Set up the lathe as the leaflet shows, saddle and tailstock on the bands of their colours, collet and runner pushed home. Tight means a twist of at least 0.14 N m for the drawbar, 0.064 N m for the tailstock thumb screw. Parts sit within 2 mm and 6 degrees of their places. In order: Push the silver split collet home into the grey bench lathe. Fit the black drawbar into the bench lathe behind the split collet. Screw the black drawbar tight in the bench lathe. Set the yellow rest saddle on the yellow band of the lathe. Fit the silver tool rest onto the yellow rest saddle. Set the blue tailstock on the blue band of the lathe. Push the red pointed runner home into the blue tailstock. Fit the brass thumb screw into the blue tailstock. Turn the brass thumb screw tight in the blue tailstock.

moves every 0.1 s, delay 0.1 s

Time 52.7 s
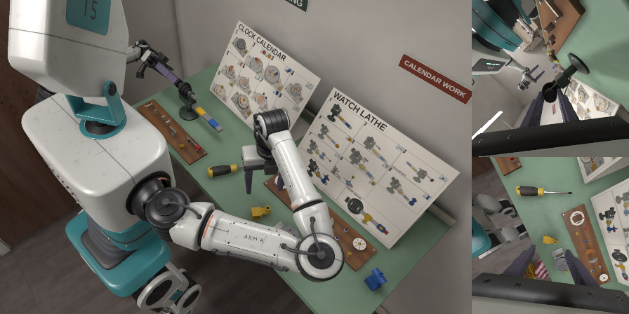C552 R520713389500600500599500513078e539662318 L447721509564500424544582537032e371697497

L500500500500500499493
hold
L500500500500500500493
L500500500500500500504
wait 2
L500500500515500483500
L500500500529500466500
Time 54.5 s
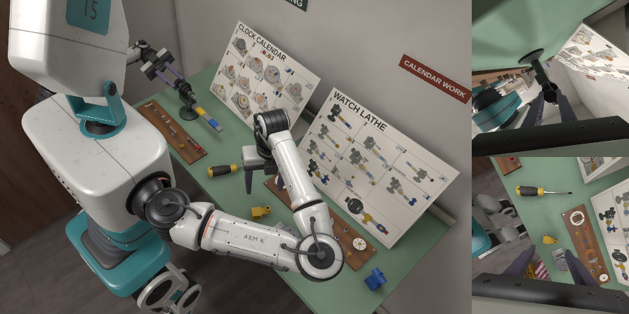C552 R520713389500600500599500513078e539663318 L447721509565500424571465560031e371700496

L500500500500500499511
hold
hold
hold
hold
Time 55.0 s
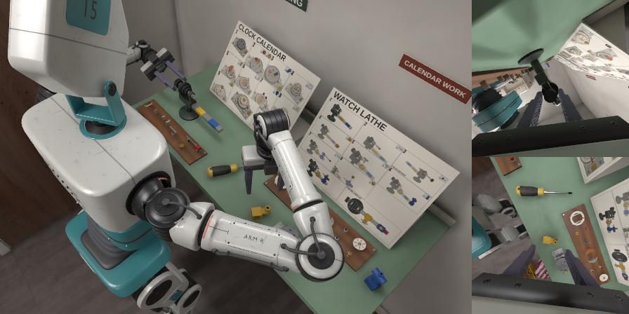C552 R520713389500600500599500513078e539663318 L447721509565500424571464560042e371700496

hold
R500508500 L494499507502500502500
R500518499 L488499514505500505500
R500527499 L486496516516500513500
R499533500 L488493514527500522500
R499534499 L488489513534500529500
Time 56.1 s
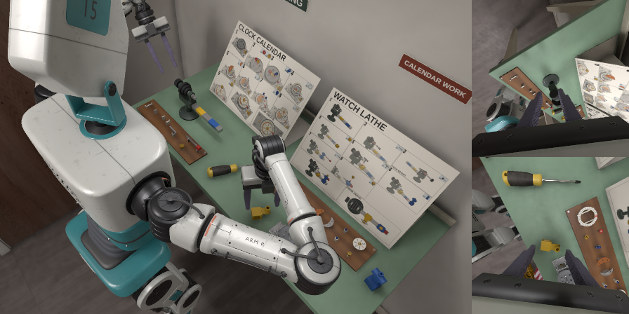C552 R520735388500600500599500513078e538670316 L436712521532587462591482536042e358673501

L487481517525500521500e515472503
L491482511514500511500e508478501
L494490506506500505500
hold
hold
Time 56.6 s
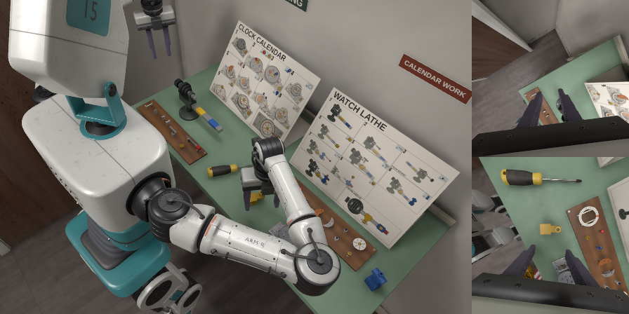C552 R519735388500600500599500514078e538670315 L430703528500600501594500533042e364661502

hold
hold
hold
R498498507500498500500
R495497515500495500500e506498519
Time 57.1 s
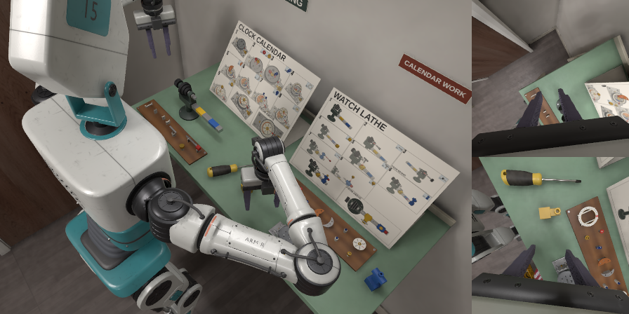C552 R519735388500600500599500514078e539670317 L430703528500600500594500533042e364661502

R493499524500491500500e508499529
R492502529500489500500e509501532
R493503525501491500500
R495501517501495500500
R497499508
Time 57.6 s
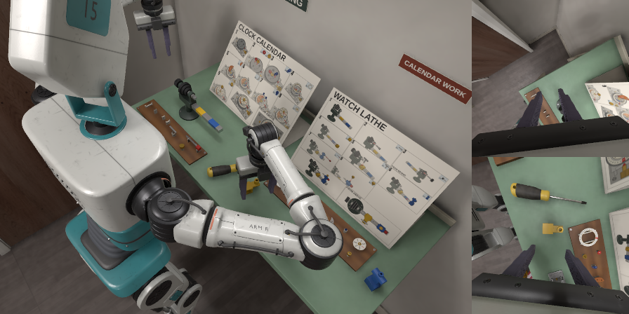C552 R516735400500600500596500528078e542671329 L430704528500600500594500533042e364661502

R499500502
hold
L500500500
R500500500
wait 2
R500496502500512500460
R501494505500525500460
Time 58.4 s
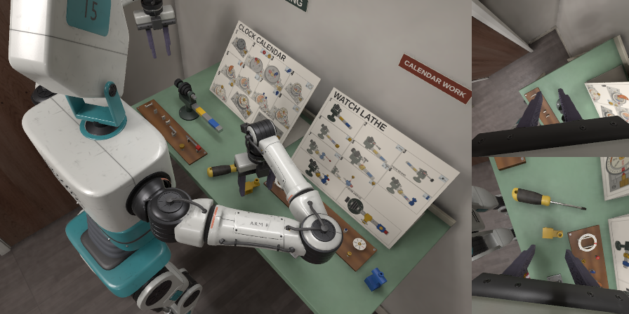C552 R515735402500600500596500527078e542671332 L430703528500600500594500533042e364661502

R501496508500537500460
R501500510499545500500
R501502512499548500472
R500503512500548500500
R500503512501548500500
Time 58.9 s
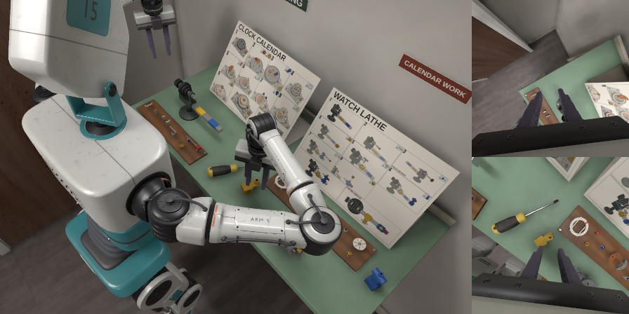C552 R516734407500600500592500460038e543671337 L430703528500600500594500533042e364661502

R501503512500547500500e500500512
R501502512500537500500e500497513
R501501511500525500500e500500510
R500500507500513500500
hold
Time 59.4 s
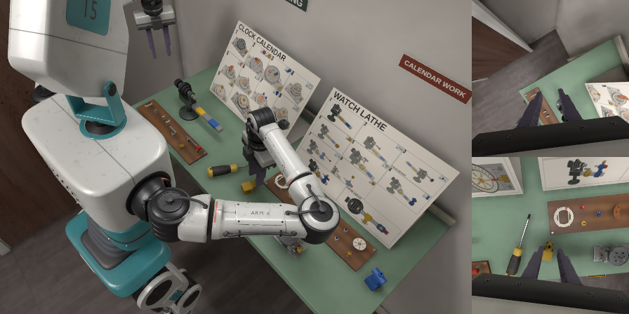C552 R516735413500600499541500409036e543672343 L430703528500600500594500533042e364661502

hold
hold
hold
R500509499501500500500
R500517499
R500520500
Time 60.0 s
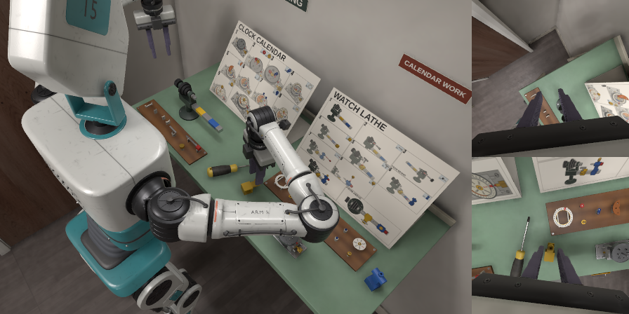C552 R516737414500600500537500407036e543673344 L430703528500600500594500533042e364661502

R500519501
R500515500
R500511500
R501506500
hold
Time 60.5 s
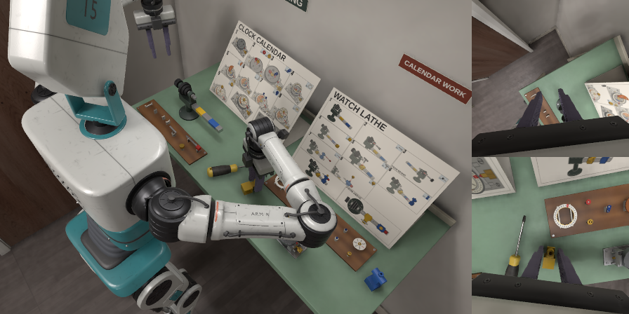C552 R516746414500600500537500407036e542677343 L430703528500600500594500533042e364661502

hold
R500500500500500500465
hold
hold
hold
hold
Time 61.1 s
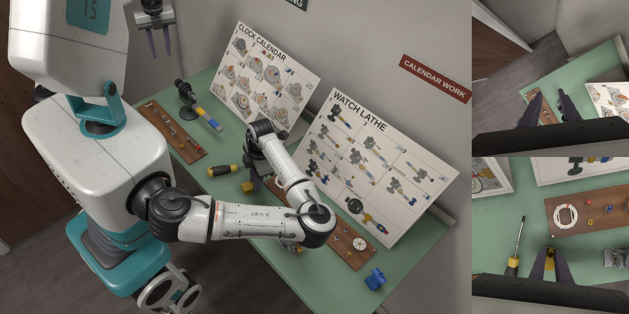C552 R516746414500600500537500407019e542677343 L430703528500600500594500533042e364661502

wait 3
R499490501500503500500
R498481502500509500500
R495476506500523500500
R491476510500537500500
R489480515500545500500
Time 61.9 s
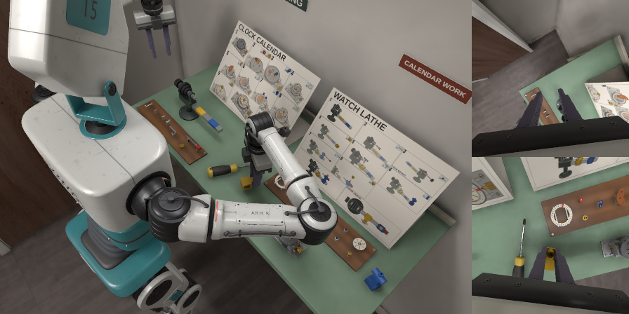C552 R514738416500600500513500401019e542674347 L430703528500600500594500533042e364661502

R486485518500548500500e498492526
R484490521500549500500
R482493522500549501500
R482495522501548501500
R482497522501548500500
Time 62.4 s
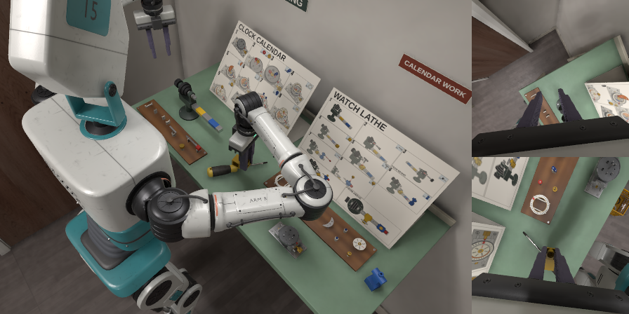C552 R507732425500600499437500423019e541672359 L430703528500600500594500533042e364661502

R482499522501549500500
R482499523500549500500
R482500523500549500500
R482501522501549500500
R482501522501549500500
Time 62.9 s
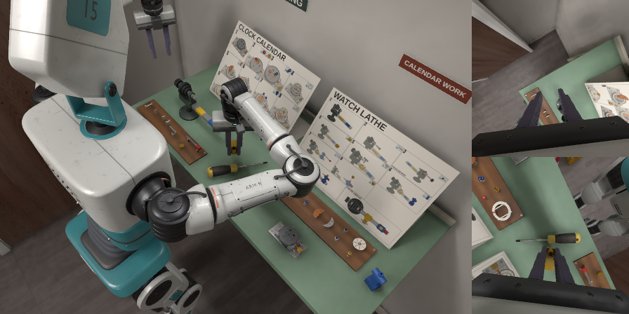C552 R497731437500600499400500504019e536673374 L430703528500600500594500533042e364661502

R481501523501547500500
R481501523500539500500
R481501522500529500500
R485500518501516500500
R490500512501506500500
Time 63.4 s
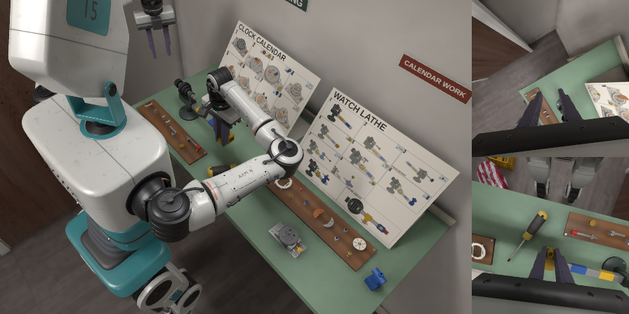C552 R487732450500600499432500573019e528674388 L430703528500600500594500533042e364661502

hold
R499499501
hold
hold
hold
R499500501
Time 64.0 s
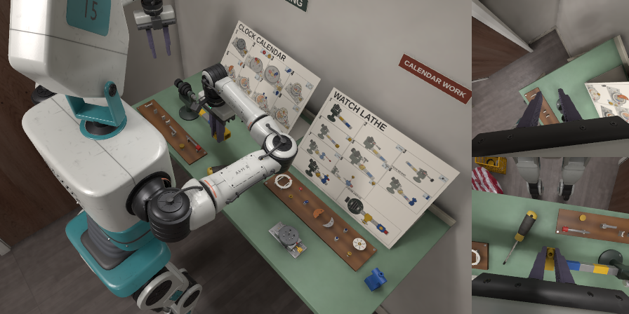C552 R484732453500600500436500576019e526674391 L430703528500600500594500533042e364661502

R498500502
R497500502
R497499503
R497499504
R497499504
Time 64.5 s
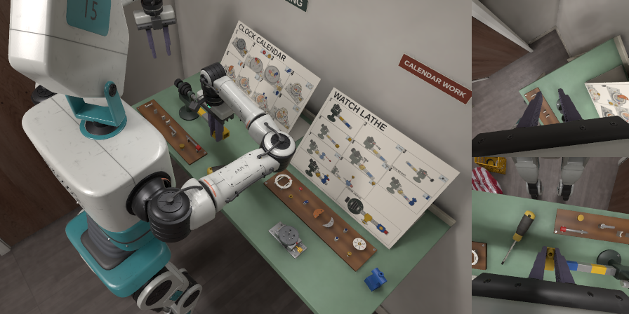C552 R483732454500600500436500576019e525674392 L430703528500600500594500533042e364661502

R497500504
R497499504
R498499503
R499499501
hold
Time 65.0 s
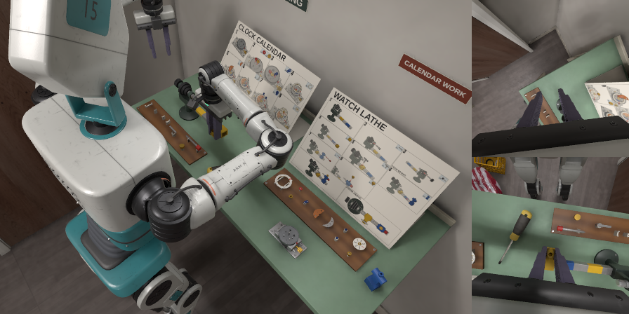C552 R481732456500600500436500576019e523674394 L430703528500600500594500533042e364661502

hold
R493499508
R485499517
R479499525
R475499529
R474499531
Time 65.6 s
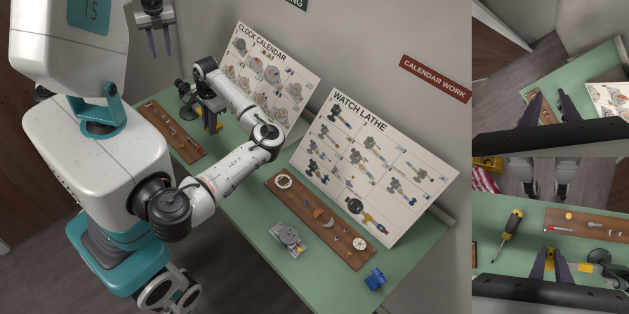C552 R476732462500600499436500576019e517673400 L430703528500600500594500533042e364661502

R474499531
R477499527
R481499522
R488499514
R494499507
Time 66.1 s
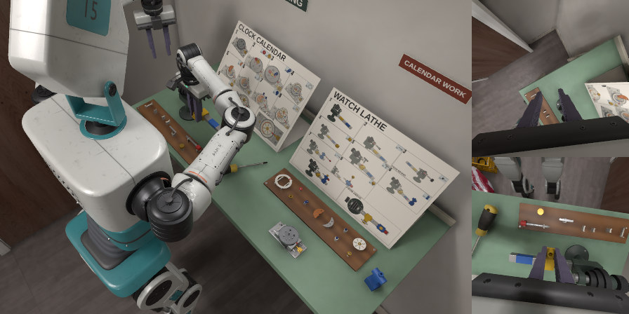C552 R462732478500600500435500576019e497671413 L430703528500600500594500533042e364661502

R498499503
R499499501
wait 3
R500500500500500500514
hold
hold
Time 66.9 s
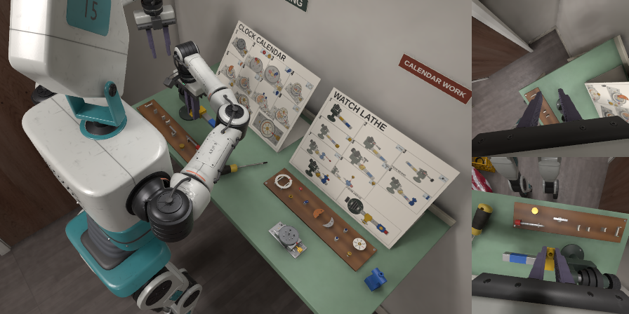C552 R461732480500600500436500576019e497671413 L430703528500600500594500533042e364661502

hold
hold
hold
R500494500 L501502494500500500493
R500483500 L503505483500499500500e495497499
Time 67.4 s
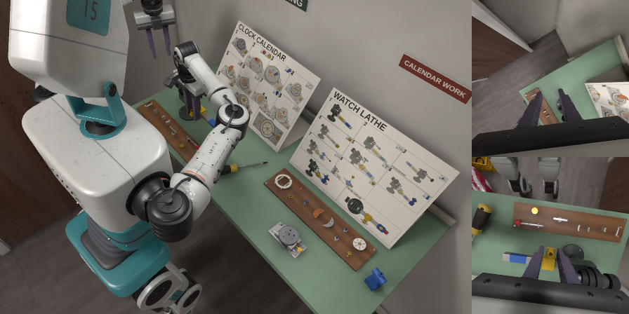C552 R461732480500600500436500576033e497671413 L430703528500600500594500533042e364661502

R502478498500500500517 L506509470500496500500e492495498
R505480494 L509513459500493500500
R513485486500498500500 L510518452499491500493
R524488475500496500500 L510520450499491500500
R531489467500494500500 L510521450499491500493
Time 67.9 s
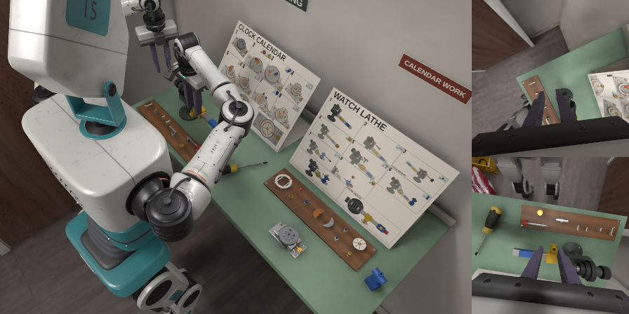C552 R464723477500600500435500576048e501666411 L434709511500600501591500542029e362661502

R535491462499491500500 L511521450499490500500
R537492460499489500500e542491464 L510523451499490500500
R537493460499488500500e540489460 L510524452499490499500
R537494460499488500500 L509526454499491499500
R537495460499488500500 L508528458499492500500
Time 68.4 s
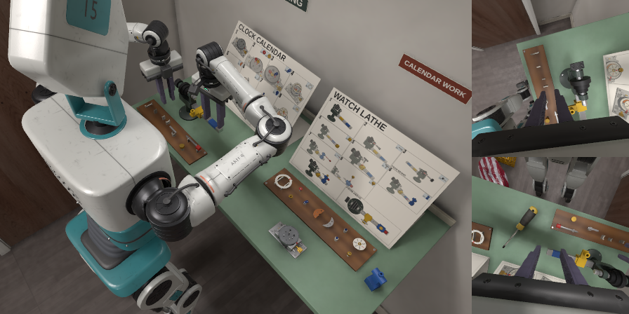C552 R483718456500600501423500563050e523663394 L440722484500600501582499558022e368665503

R537495460499488500500e528495455 L507526468499494500500
R537495459499487500500e524488453 L505521481
R537494460499487500500 L502513491
R537495460499488500500 L500505497
R537496460499488500500
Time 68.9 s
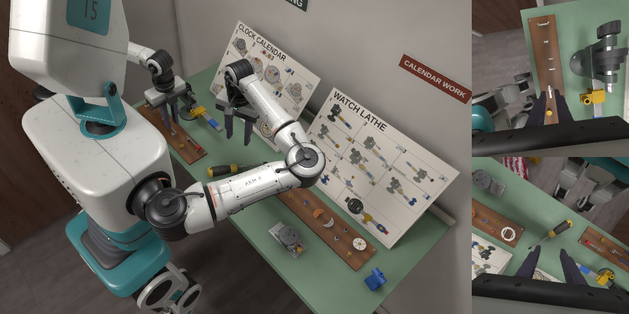C552 R505714432500600501409500541050e540661363 L443734469500600500577500564022e376670504

R537496460499488500500
R536495460499488500500
R536495460499488500500
R537496461499488500500
R537496460499488500500
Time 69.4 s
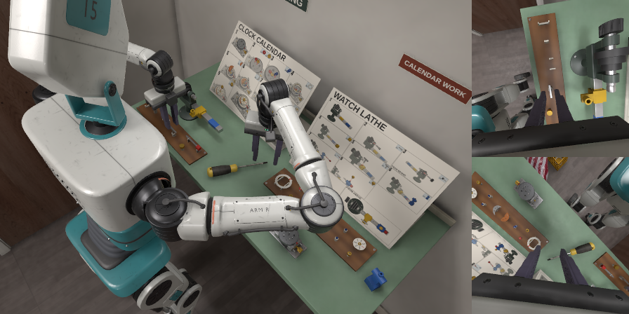C552 R526712410500600501402500519050e543663336 L443734469500600500577500564022e376670504

R537496460500488500500
R537496460500488499500
R537496460499487499500
R537496461499487500500
R537496460499488500500
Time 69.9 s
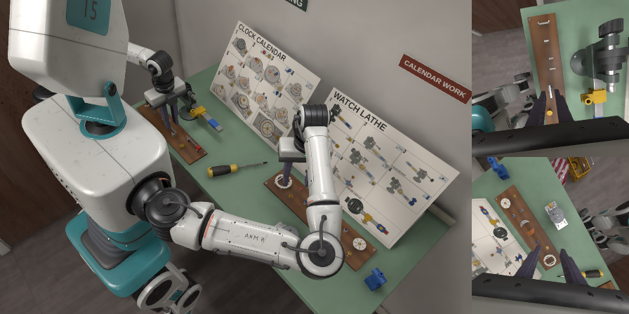C552 R546710388500600501400500496050e538664314 L443734469500600500577500564022e376670504

R537496460499488499500
R537496460500488499500
R537497460500488500500
R537497460499488500500
R537497461499488499500
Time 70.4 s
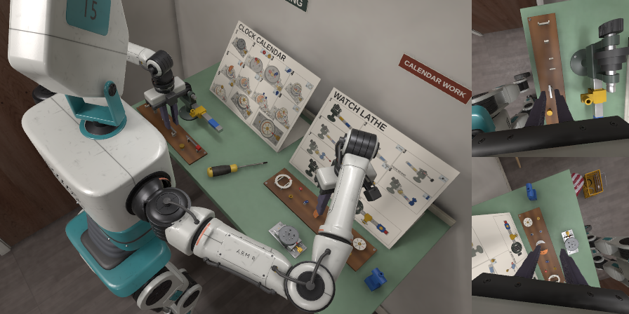C552 R565708368499600501403500476050e533664304 L442734469500600500577500564022e376670504

R537496461500489499500
R537496460500490499500
R537497460499493499500
R536497462499495499500e501496503
R531497468e502494506
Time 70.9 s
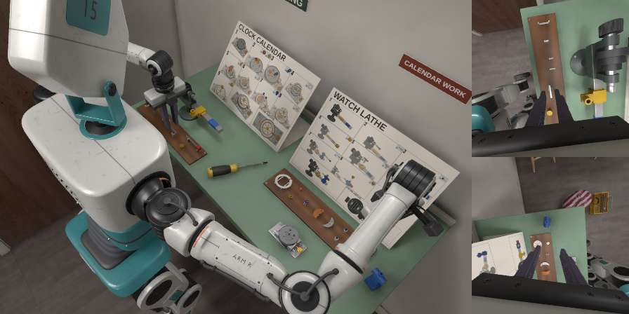C552 R585706346499600501409500458050e531664301 L443734469500600500577500564022e376670504

R523497477
R514498487
R506499495
hold
hold
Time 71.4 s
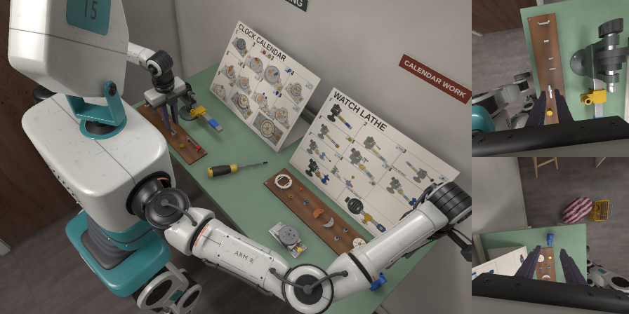C552 R596705335499600500410500456050e532663303 L443734469500600500577500564022e376670504

hold
L500508500
L500515500
L500516500
L500512500
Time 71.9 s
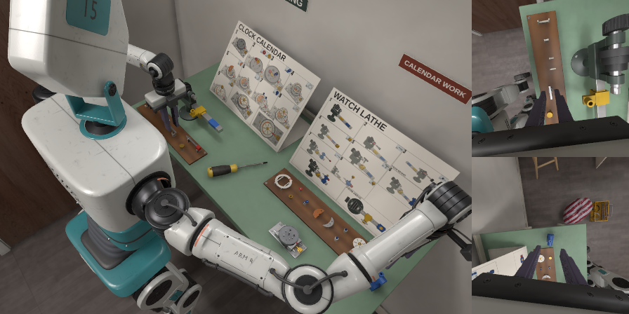C552 R596705335500600500410500456050e532663303 L443738469500600500577500564022e376673503

L500506500
L500502500
hold
L500500500500500500478
hold
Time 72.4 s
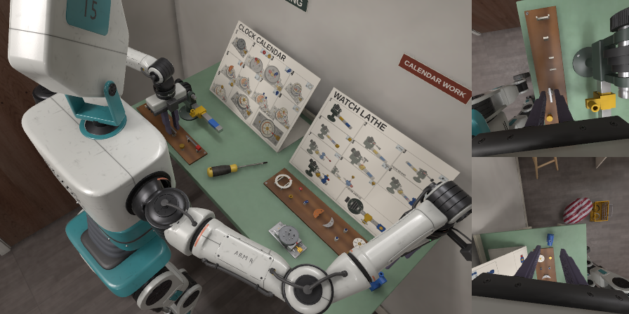C552 R596705335500600500410500456050e532663303 L442741469500600500577500564022e376673503

hold
hold
hold
hold
L500496500
L500489500
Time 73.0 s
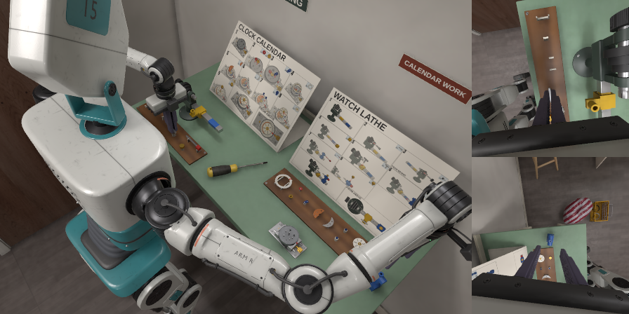C552 R596705335500600500410500456050e532663303 L442741469500600500577500564005e376673503

L500483500
L501480501
L506476504
L515469508
Re500501500 L522467511e519481500
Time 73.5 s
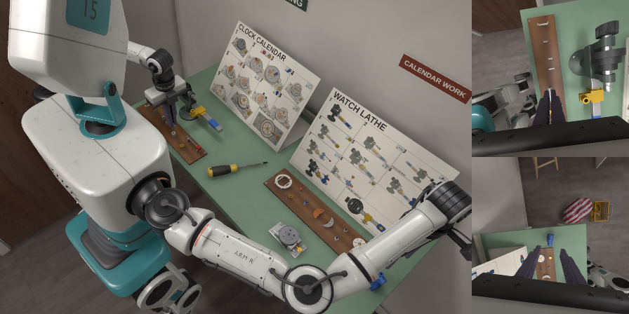C552 R596705335500600500410500456050e532663303 L444731470500600500577500564005e377669504

L528468515
L529474516
L527482515
L520493511
L512502506
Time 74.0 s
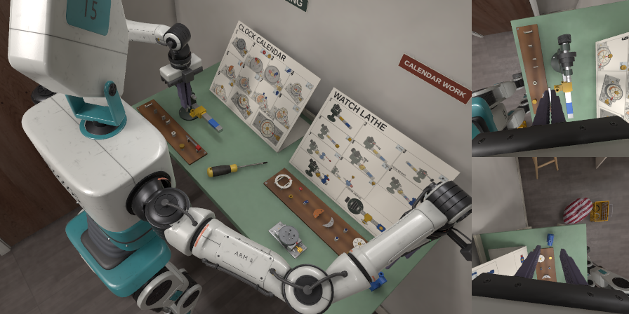C552 R596705335500600500410500456050e532663303 L458716477499600499577501564005e388662503

L505505503
hold
hold
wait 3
L500501500
L500502500
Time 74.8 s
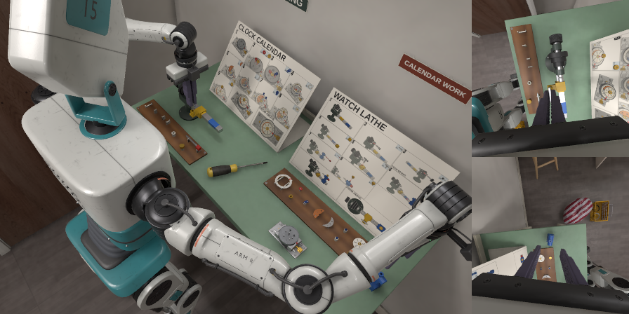C552 R596705335500600500410500456050e532663303 L461717479500600500577500564005e391662503

L500504500
L500505500
L500505500
L500505500
L500505500
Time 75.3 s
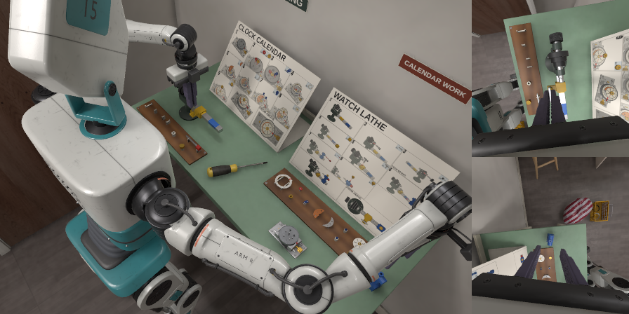C552 R596705335500600500410500456050e532663303 L461719479500600500577500564005e391663503

L500506500
L500505500
L500505500
L500504500
hold
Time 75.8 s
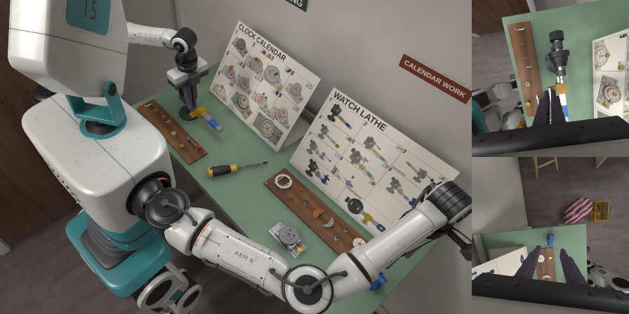C552 R596705335500600500410500456050e532663303 L461722479500600500577500564005e390665503

hold
hold
L500500500500500500515
hold
hold
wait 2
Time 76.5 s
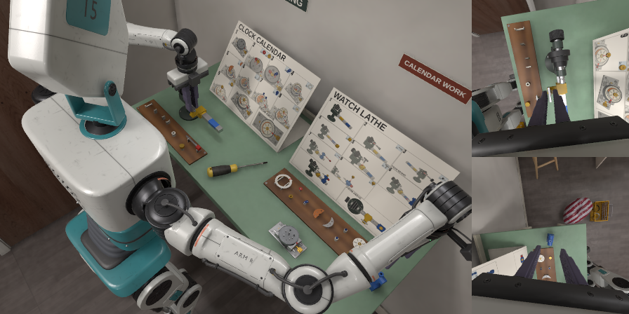C552 R596705335500600500410500456050e532663303 L461722479500600500577500564020e390665503

hold
R500504500 L499495502
R500512500 L498486504
R500522500 L493479513
R501531500 L486476527
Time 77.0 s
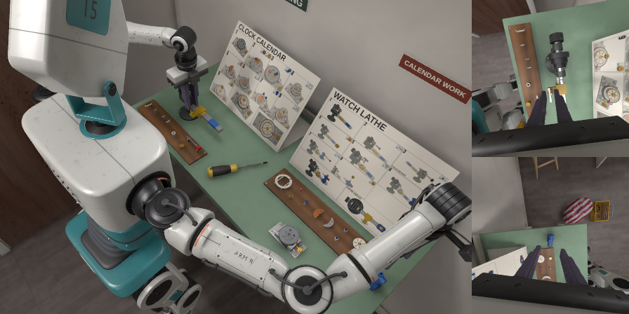C552 R596709335500600500410500456050e532664302 L460718480500600500577500564020e388662503

R500535501 L480478539
R500533500 L477480544
R500527500 L477482545
R500519500 L477484544
R500511500 L480487538
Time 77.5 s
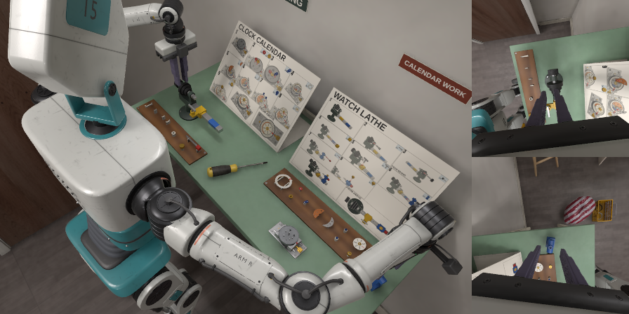C552 R596726335500600500410500456050e530666300 L449707502500600499577500564020e375660503

R500505500 L485490528e490493499
R500501500 L491494517e494492499
L497497507e497494499
hold
hold
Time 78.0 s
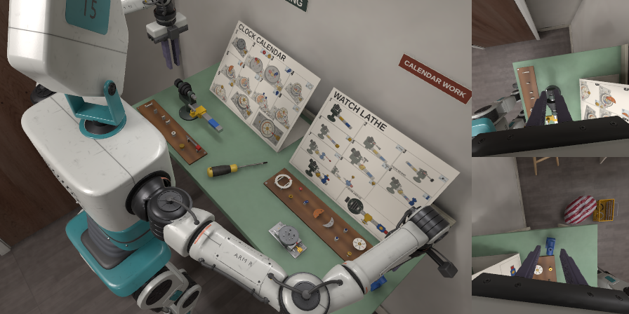C552 R596728335500600500410500456050e530666299 L443703513500600499577500564020e371657503

hold
hold
R500509500
R500519500
R501527499
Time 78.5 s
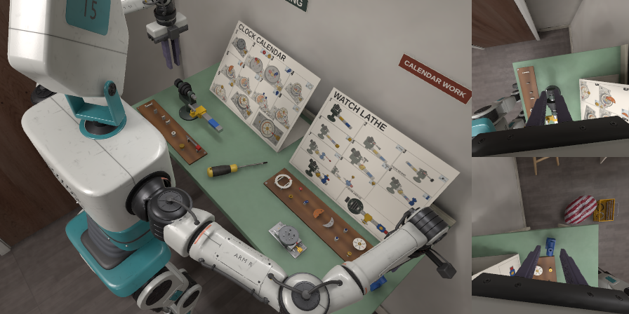C552 R596732335500600500410500456050e530667299 L443703513500600500577500564020e372657503

R501530500
R500528500
R500524500
R500518500
R500512500
